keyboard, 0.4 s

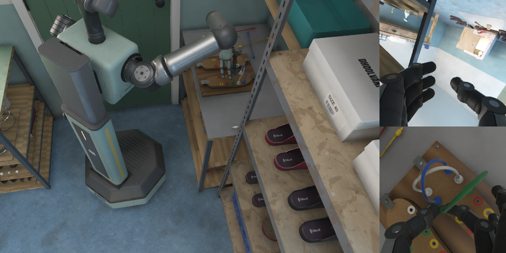R 290 1196 1163, 45 89 -9, -50 17 -85, 6, tips 0 -13 144, 23 77 145, 0 11 146, -23 78 145. L -665 1525 1018, -49 6 -87, 84 30 -45, 22, tips 0 21 145, 23 -19 147, 0 -19 147, -23 -19 147. Base. Camera 2089, 4 84 54, 100 -4 0

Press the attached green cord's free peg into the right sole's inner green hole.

R> a13 f31 w13 k16 q4 x6
